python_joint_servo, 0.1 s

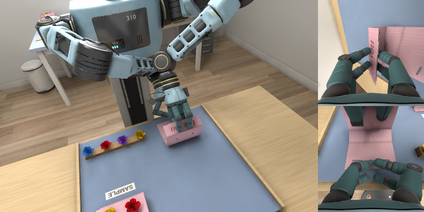R joints 90 -19 -123 109 -137 96 50, 345 88 864, 77 0 -64, -1 -100 0, 0, tips 1 0 132, 19 13 106, -19 13 105, -19 -13 105. L joints 117 25 -131 131 -134 67 -59, 454 88 930, 66 0 -75, -75 1 -66, 0, tips 19 6 131, 19 -7 129, -19 -7 130, -19 12 128. Torso joints 692. Base. Camera 832 -87 1411, -71 19 -67, 33 94 -9
right.servo_j([1.574, -0.329, -2.142, 1.901, -2.397, 1.678, 0.867])
right.gripper.move(0.000)
right.move_thumb(0.001, 0.000, 0.132)
right.move_index(0.019, 0.013, 0.106)
right.move_middle(-0.019, 0.013, 0.105)
right.move_ring(-0.019, -0.013, 0.105)
left.servo_j([2.039, 0.430, -2.291, 2.292, -2.347, 1.175, -1.033])
left.gripper.move(0.000)
left.move_thumb(0.019, 0.006, 0.131)
left.move_index(0.019, -0.007, 0.129)
left.move_middle(-0.019, -0.007, 0.130)
left.move_ring(-0.019, 0.012, 0.128)
torso.move(0.692)
base.move(0.000, 0.000, 0.000)

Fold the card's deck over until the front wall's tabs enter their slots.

right.servo_j([1.571, -0.328, -2.146, 1.896, -2.397, 1.670, 0.865])
right.gripper.move(0.001)
right.move_thumb(-0.001, -0.005, 0.132)
left.servo_j([2.019, 0.417, -2.303, 2.293, -2.385, 1.188, -0.996])
left.move_thumb(0.019, -0.003, 0.127)
left.move_index(0.019, 0.001, 0.126)
left.move_middle(-0.019, 0.001, 0.127)
